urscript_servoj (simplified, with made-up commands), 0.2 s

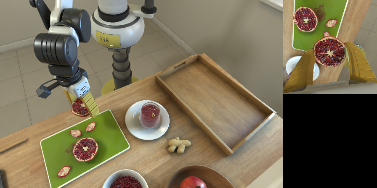R joints -10 44 133 0 89 29, 637 110 132, 2 0 -100, -32 -95 -1, 79. Torso joints 258. Camera 884 376 648, -57 -13 -81, -26 97 3
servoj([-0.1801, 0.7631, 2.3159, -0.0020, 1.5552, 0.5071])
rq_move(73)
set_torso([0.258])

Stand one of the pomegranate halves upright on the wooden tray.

servoj([-0.2457, 0.6874, 2.3899, -0.0009, 1.5681, 0.5388])
rq_move(80)
